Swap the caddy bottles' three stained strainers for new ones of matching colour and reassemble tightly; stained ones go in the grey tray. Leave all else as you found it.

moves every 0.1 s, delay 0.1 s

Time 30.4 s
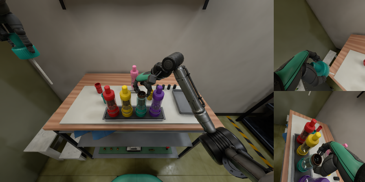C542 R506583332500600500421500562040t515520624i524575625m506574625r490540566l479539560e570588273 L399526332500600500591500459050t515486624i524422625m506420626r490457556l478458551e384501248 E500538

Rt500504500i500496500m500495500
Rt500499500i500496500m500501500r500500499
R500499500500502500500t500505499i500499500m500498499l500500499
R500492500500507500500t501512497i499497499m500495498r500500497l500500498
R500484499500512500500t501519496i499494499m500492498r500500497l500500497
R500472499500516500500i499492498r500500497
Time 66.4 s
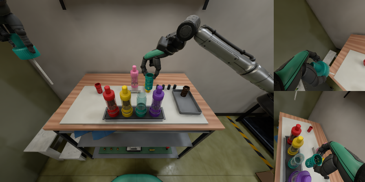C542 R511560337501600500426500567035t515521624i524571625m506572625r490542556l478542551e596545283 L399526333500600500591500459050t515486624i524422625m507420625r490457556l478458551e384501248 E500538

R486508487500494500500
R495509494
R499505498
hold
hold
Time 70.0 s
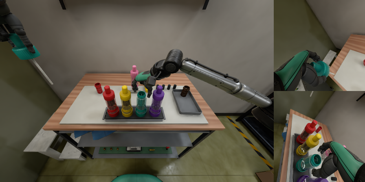C542 R505580331503600507420498560067t515506624i524588625m506588626r490540565l479539558e599552279 L399526332500600500591500459050t515486624i524422625m507420625r490457556l478458551e383502248 E500538

R499496483516493494500l500500501 L523499499
R500499485517493494500 L539499500
R501503487517493494500 L550499501
R500507488516493494500 L555499501e524480518
R499511488516493494500 L557499501e528479518
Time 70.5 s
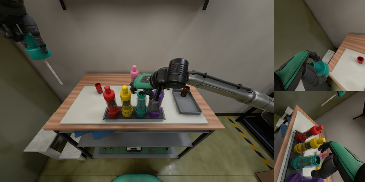C542 R505578324510592537413490548073t515503624i524591625m506591625r490540566l479539559e603551276 L413526332500600500591500459050t515486624i524422625m507420625r490457556l478458551e388498254 E500538

R500514490517494494500e507506492 L557499500500500500500e530481520
R500517491517494494500 L557499500e532484521
R500519492517493494500 L557498500e533488523
R500521492516493494500 L556500501
R500521493516493495500 L556500501
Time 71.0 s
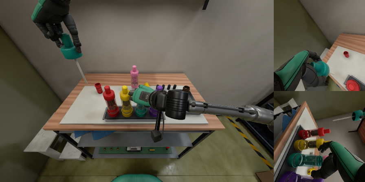C542 R505585320514575564407488534073t515503624i524591625m506591625r490540566l479539559e606556272 L443526333500600500591500459050t515486624i524422625m507420625r490457556l478458551e404489264 E500538

R500520493517493495500 L557499501
R501520494517493494500 L557499500e545493517
R501519495517493494500 L557499500e547494514
R501519496517494494500 L557499501e549497512
R501518497517494494500 L557499501e551500511
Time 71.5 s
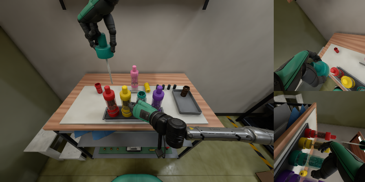C542 R505595318511552585402490518073t515503624i524591625m506591625r490540566l479539559e608563265 L473526333500600500591500459050t515486624i524422625m507420625r490457556l478458551e426485274 E500538

R500518498517493495500 L556502501e551504509
R501518500517493495500 L555504501e551507507
R501518503515494495500 L545513500e540513509
R501516508513495495500 L528523500e520516511
R500514510510496496500 L512527501500500500500e505517512
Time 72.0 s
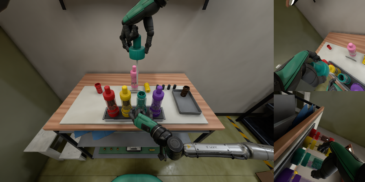C542 R505603318504524597400496505073t515503624i524591625m506591625r490540566l479539559e609569259 L502529333500600500591500459050t515486624i524422625m507420625r490457556l478458551e452488279 E500538

R499510511507497497500 L502521501e499513510
R499506509504498498500 L499512500e496508506
hold
hold
hold
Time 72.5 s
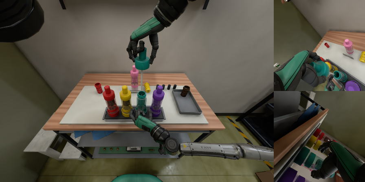C542 R505607322500512599400501500073t515503624i524591625m506591625r490540566l479539559e608571259 L505538333500600500591500459050t515486624i524422625m507420625r490457556l478458551e453494283 E500538

L500500500
hold
R500499504 L501506501
R500499511501500501500 L502516502
R500498516 L503528502
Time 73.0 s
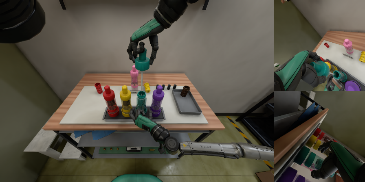C542 R505607324500512599400500500073t515503624i524591625m506591625r490540566l479539559e608571259 L506541334500600500591500459050t515486624i524422625m507420625r490457556l478458551e453495284 E500538

R499498517 L502537502
R499498516 L500544501e497514509
R499498514 L499549500e497515509
R500499510 L500548499e499517509
R500499504 L501543499e501517508
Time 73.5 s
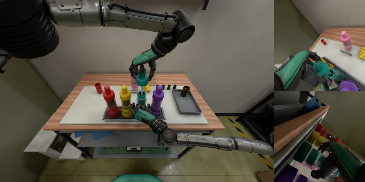C542 R505607331500511599400500500073t515503624i524591625m506591625r490540566l479539559e606570261 L506562334500600500591500459050t515486624i524422625m507420625r490457556l478458551e452502288 E500538

L501534499e500516507
L501524500501500500500e500516507
R500500500 L500515499e498510504
L500507499
hold
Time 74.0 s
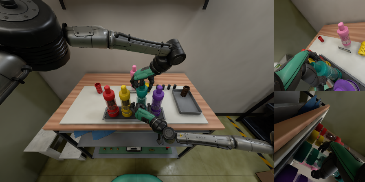C542 R505606332500512599400500500073t515503624i524591625m506591625r490540566l479539559e606570262 L506576333500600500591500459050t515486624i524422625m507420625r490457556l478458551e452509291 E500538

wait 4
R500501500
hold
Rm501500500
hold
hold
Rm500501500
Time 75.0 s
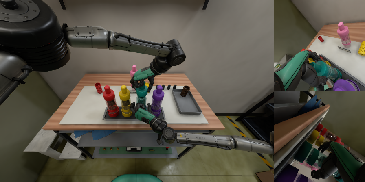C542 R505607332500512599400500500073t515503624i524591625m507590625r490540566l479539559e606570262 L506576334500600500591500459050t515486624i524422625m507420625r490457556l478458551e452509291 E500538

R499500500 L499502502497500500500
L499507506491500501500e504516505
L499509507490500502500e506523507
R499500501 L500507505e503518505
L500504500e499510503
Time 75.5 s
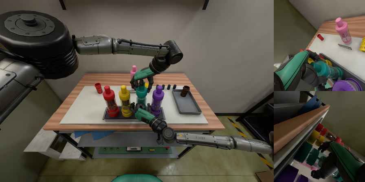C542 R505607332500512599400500500073t515503624i524591625m507591625r490540566l479539559e606571262 L506579335498600490591497459050t515486624i524422625m507420625r490457556l478458551e454515293 E500538

Rm500501499r500500501 L499501496e495506502
L499500495504500499500e494500501
L499500495509500499500e494492499
L499501494513500499500e493489498
L499500494515500499500
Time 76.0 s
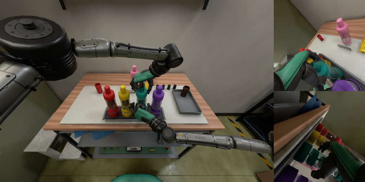C542 R505607332500512599400500500073t515503624i524591625m506591625r490540566l479539560e606571262 L506580334499600498591500459050t515486624i524422625m507420625r490457556l478458551e452516294 E500538

L500500497512500499500
Rm500501501 L500500501
R500500500 L500501505498500500500
L501501506491500501500
Rm499500500 L501502506486500501500
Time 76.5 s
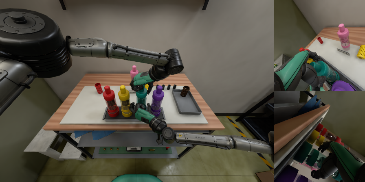C542 R505607332500512599400500500073t515503624i524591625m507591625r490540566l479539560e606571262 L506580334500600509591503459050t515486624i524422625m507420625r490457556l478458551e450514293 E500538

L500502506485500501500
L499501503488500501500
L500501498
Rm501500500 L500502495500500500500
L500503495505500500500
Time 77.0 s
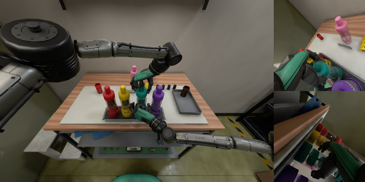C542 R505607332500512599400500500073t515503624i524591625m506591625r490540566l479539560e606571262 L506580335499600491591497459050t515486624i524422625m507420625r490457556l478458551e453518294 E500538

Rt500506500i500495500m501495500 L499505496507500500500
Rm500495500 L499506498507500500500
Rt500506500i500495500m500495500 L500508500505500500500
Rt500505500i500495500m500495500 L500510501501500499500
Rt500505500i500495500m500495500 L500510501
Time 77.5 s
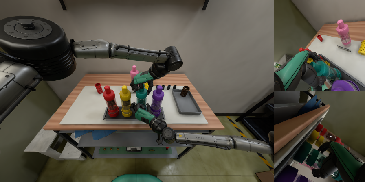C542 R505607332500511599400500500062t515509624i524586625m506586625r490540566l479539560e606571263 L506580334500600501591501459050t514486624i524422625m507420625r490457556l478458551e451517294 E500538

Rt500500501i500495500m500495500 L499510501
Rt500499500i500495500m500495500
Ri500495500m500495500
Rt500499500i500495500m500495500
Rt500501500i500499500m500499500
Rt500509500i500497500m500497499r500500499 L500509501500499502500
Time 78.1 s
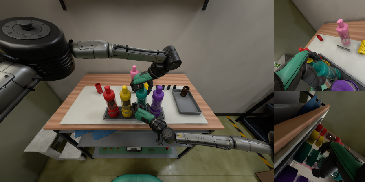C542 R505607332500511599400500500055t515508624i524578625m507578626r490540566l479539560e606571263 L506581335502600500591498459050t514486624i524422625m507420625r490457556l478458551e450517295 E500538

Rt500506500i500501500m500501499 L500505500500493502500
Rt500499500i500507500m500508500 L500500500499487502500
Rt500493500i500512500m500512500 L501494501
Rt500492500m500511500 L500489500500500501500
Rt500494500r500500501 L500487499501508501500e496488497
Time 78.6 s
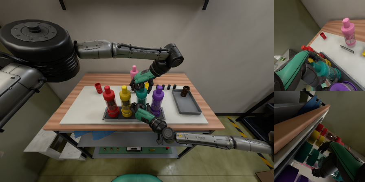C542 R505607332500512599400500500066t515506625i524587626m507587625r490540566l479539559e606570262 L506579334501600499595499470050t514486624i524422625m507420625r490457556l478458551e453518294 E500538

Rt500498500 L499490499501511500500e495484496
L499494499500508500500e497486496
Le498494498
hold
hold
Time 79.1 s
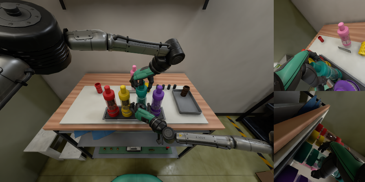C542 R505607332500512599400500500073t515503625i524590626m507590625r490540566l479539560e606570262 L506575334500600500591500459050t514486624i524422625m507420625r490457556l478458551e451512292 E500538

hold
hold
R500501501 L501505504495500501500
R500501502m499502501 L502510507490500502500e511517504
L502510506492500501500e508519505
R500500501 L501506503e501512503
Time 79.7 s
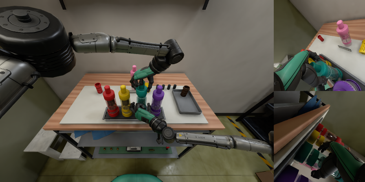C542 R505607333500512599400500500073t515503625i524590626m506592626r490540566l479539560e606571262 L506578336498600491591498459050t514486624i524422625m507420625r490457556l478458551e454517294 E500538

L500503498e499508503
Rr500500499 L499500495501500500500e496504502
Rm501500499 L499500494506500500500e493495499
Rm501499499 L499501494512500499500e493485497
L500501494515500499500
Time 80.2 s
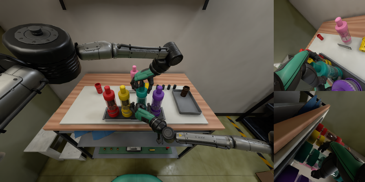C542 R505607333500512599400500500073t515503625i524590626m506591626r490540565l479539559e606571262 L506580334499600496591499459050t514486624i524422625m507420625r490457556l478458551e452517294 E500538

Rr500500501 L499500495514500499500
L499500499508500500500
L500500503502500500500
L501500505494500500500
L501500506488500501500
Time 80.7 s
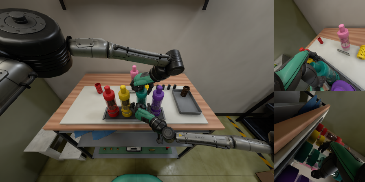C542 R505607333500512599400500500073t515503625i524590626m507591625r490540566l479539560e606571262 L506580334500599512591505459050t514486624i524422625m507420625r490457556l478458551e450514293 E500538

L501501506485500501500
L500501505486500501500
L500500500491500500500t503455485
L499500496497500500500
L499501495504500500500
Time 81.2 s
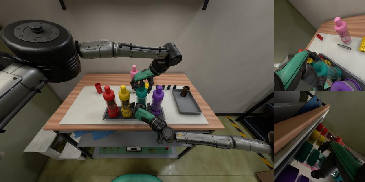C542 R505607333500512599400500500073t515503625i524590626m507591625r490540566l479539560e606571262 L506580335499600490591497459050t514486624i524422625m507420625r490457556l478458551e454518294 E500538

Rt500501500i500498500m500497500 L499502495508500499500
Rt500503500i500496500m500495500 L500503497508500499500
Ri500496500m500495500 L500505499505500500500e500496499
Rt500504500i500496500m500495500 L500506501502500500500
Rt500503500i500495500m500495500 L500505501
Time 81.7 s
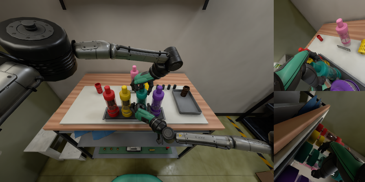C542 R505607333500511599400500500066t515505625i524587626m506586625r490540566l479539560e606571262 L506582334499600500591501459050t514486624i524422625m507420625r490457556l478458551e452516294 E500538

Rt500504500m500495500 L500503500500500499500
Ri500495500m500495500
Rt500504500i500495500m500495500
Rt500504500i500495500m500495500
Rt500504500i500495500m499500500 L500501501500503500500
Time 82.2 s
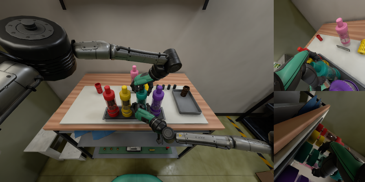C542 R505607332500511599400500500055t515509625i524580626m506579625r490540566l479539560e606571262 L506583335500600501591500459050t513486624i524422625m507420625r490457556l478458551e452517294 E500538

Rt501506499m500497499 L499501500500517500500
Rt502524497i499489498m500488497r500500498l500500498 L498501500500533500500
Rt503539491i498480496m500480494r500500497l501500497 L498501500500546500500e464487497
Rt503542488i498477495m499478493 L498502500500554500500
Rt504543486i497475494m499475492r500500497l501501497 L498502500500557501500
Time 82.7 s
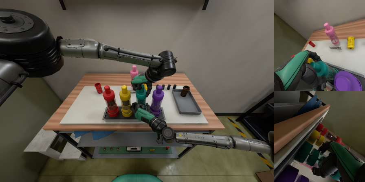C542 R505607333500511599400500500050t515513624i524578626m507578625r490540564l479539557e606571262 L506582334501600500560500420050t513486624i524422625m507420625r490457556l478458551e438512293 E500538

Rr500500497 L498502500500558501500e447498490
Ri497474494l500500498 L498502501500558500500
Rr500500497l500500498 L498502501500557500500e451508487
L497502501501553500500
Rr500501497l500501498 L498502501501550499500e472508490
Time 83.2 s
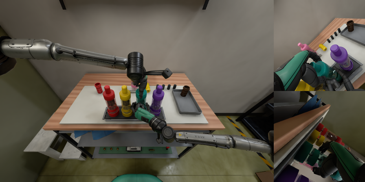C542 R505607333500511599400500500049t515514624i524578626m507578625r490540560l479540554e606571263 L506582334500600499472499404050t514486624i524422625m507420625r490457556l478458551e418513289 E500538

L498502501501546499500
L498501502501543499500
Ri498475494r499501498l500501498 L498501502500542500500t501460489i498519496m499522494
L499501501500545500500t500481497i499509499m499510498e500542508
L498501501500548500500t500501500i499500500m500500501e509551511
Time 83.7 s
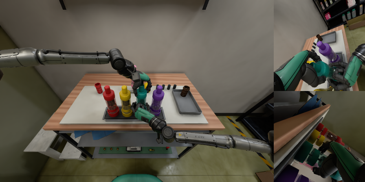C542 R505607333500511599400500500049t515514624i524578626m507578625r490541557l479541552e606571262 L506582334500600499411500454050t515486624i524422625m507420625r490457556l478458551e409521287 E500538

Rr500502499 L497501501500551500500i500499500m500499500
L498501501500555500500t499501500i500498500m501498500
L499501501500555500500
L500500500499550499500t499494500i500503500m499503499r500503510l501503509
L500500500499537500500t500496500i500503500m499502500r500500503l500501503
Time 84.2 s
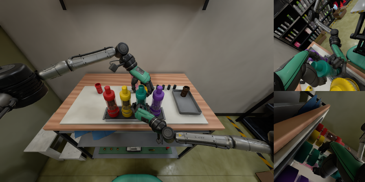C542 R505607333500512599400500500049t514514624i524578626m507578625r490543556l478542551e606571262 L505583334500600500413500550056t515489624i524417625m507417626r490457556l478458551e426539295 E500538

L500500499500519500500t501500500i500501500m500501500r500499499l500499499
L499500499500498500500t500502500i500499500m501499500r500499497l499497497e497496500
L499500500500476501500t500503500m501498500r500500498l500498498
L499500501500460501500t500503500i500498500m500497500r500500498l500500499
L500500501501449500500t500504500i500497500m500497500e453494485
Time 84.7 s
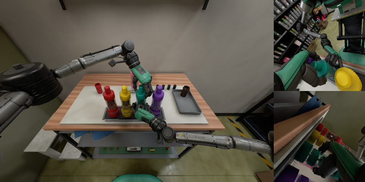C542 R505607333500512599400500500049t514514624i524578626m507578625r490543556l478542551e605571262 L505583334499600499419500559057t516489624i524417625m507417626r490458558l477458553e427538295 E500538

L500500500501445500500t500506500i500494500m500494500r500501502l500501501
L501499499500447499500m499496500r500502503l501503503
Rt506543487 L502499499500450499500t500503500i500497500r500501506l501501503e477478488
L502499500501453499500r500501505l501501505
L501499501501455499500l501501504
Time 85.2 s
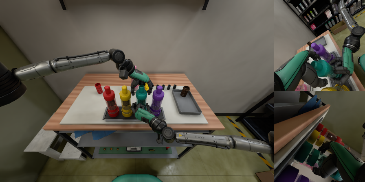C542 R505607333500512599400500500049t515513624i524577626m507577625r490543556l478542551e606571262 L505583334499600499404499472069t515496624i524411625m506411626r490460560l478460554e409532288 E500538

L501499500500455499500r500500502l501501504
L500500500500453500500t500499500r500500502
L501500501500450500500r500500502
L501499501501446500500
L501499501501443500500
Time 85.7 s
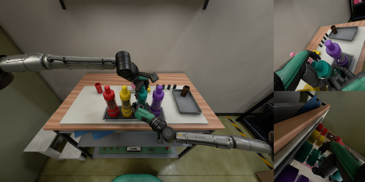C542 R505607333500511599400500500049t516513624i524577626m507577625r490543556l478542551e606570262 L505583334500600499456499410069t515496624i524411625m506411626r490460565l479461559e412523289 E500538

L501499501500442500500
L501500500500443501500e554500513
L501500500499443501500
L502500499499444501500t500496500i500503500m500503500e554499505
L502501498499448501500t500494500i500505500m500505500e550492500
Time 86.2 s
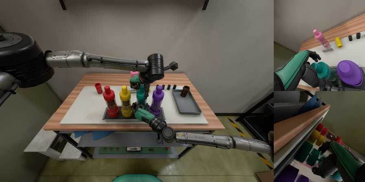C542 R505607333500512599400500500049t516513624i524577626m507577625r490543556l478542551e606571262 L506583335501600500561500421069t515495624i524411625m506411626r490460566l479461559e440523296 E500538

Re500501500 L501500499500457501500e541487496
L500499500500475500500t500495500i500505500m500505500
L500499500t499500500i500505500m500505500
L500500500499500500500t500501500i500505500m500505500
Lt500501500i500505500m500506500
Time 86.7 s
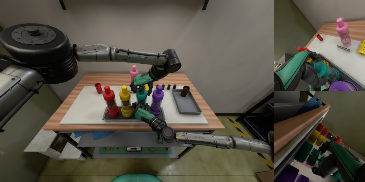C542 R505607333500511599400500500049t516513624i524577626m507577625r490543556l478542551e605571262 L506583335500600501592500461057t515490624i524418625m506418626r490460566l479461559e451519295 E500538

Rt504544486 L500500500i500505500m500500499
L500500499500505500500i500505500
L500500500500519500500i500505500e486492499
L499500500500535500500t500490499i499504499m500505499
L498500499500547500500t501472496i499512497m500513497r500499498l500500498
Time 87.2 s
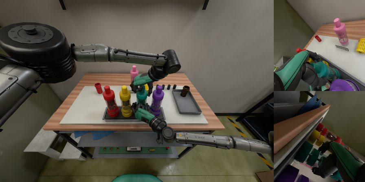C542 R505607333500512599400500500049t516513624i524577626m507577625r490543556l478542551e605571262 L506583335500600501587500450055t515492624i524424626m506419625r490460566l479461559e449518294 E500538

L498500499500554500500t502457489i498519495m500520494r500500497
L498500500500557500500t502455488i498521495m500520495l501500497
L498500500500557500500t502454486i498523494m499521494r500500497
L498500500500557500500m499521494r500500497l501499497e450503487
Re501497502 L498500500500557500500t500455486
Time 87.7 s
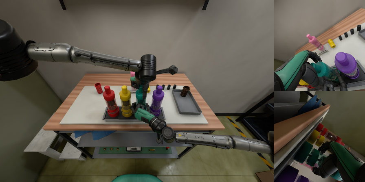C542 R504607333500512599400500500049t514513624i524577626m507577626r490543556l478542551e606571262 L506583334500600500500500400049t518489624i525425625m506423625r490460562l479461556e421516290 E500538

L498500500500553500500i497523494r500500497l500500498
L498500501500550500500l500500498
L498501501500547500500
L498500502500544500500t499455486r500499497l500499498
L498500502500543500500t498465492i498518496m500516495r500500498
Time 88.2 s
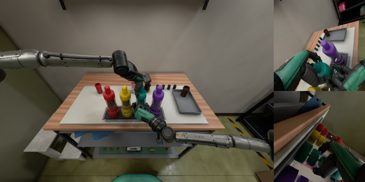C542 R504607333500512599400500500049t514513624i524577626m507578626r490543556l478542551e605570263 L506583334500600500421500439049t518488624i525425625m506423625r490460560l479460553e408523287 E500538

L498500502500546500500t499488499i499506499m500506499r500500499l501500500e504539507
L498500501500549500500t500501500i500499500m500499500r500501501l500501501e515542511
L498500501499552501500t499501500i500499500r500500501
L498500501499555501500t498502500i500499500m500499500
L499500500499553500500t497499500i499500500r500500503l500500502
